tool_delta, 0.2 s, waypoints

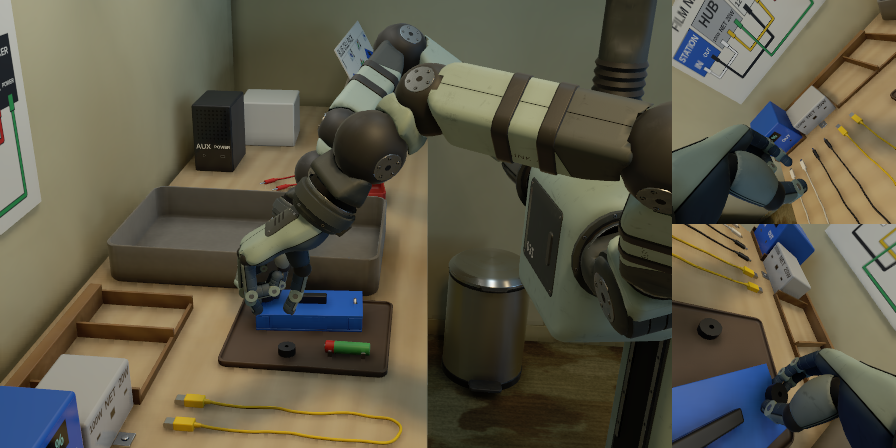R -102 583 1056, 1 100 1, -89 2 -45, 18, tips 15 25 104, 20 55 105, 6 56 105, -8 34 50. L -62 409 717, 0 100 0, 100 0 5, 11, tips 13 -23 104, 13 -56 105, 5 -37 62, -8 -34 56. Base. Camera 630, 0 40 92, 100 -1 0

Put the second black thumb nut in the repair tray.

R500500500499500446485t498512496i499494498m500494498r500500499 L499500500500500500501t500500500i500499501m500500500r501500500 B500500500
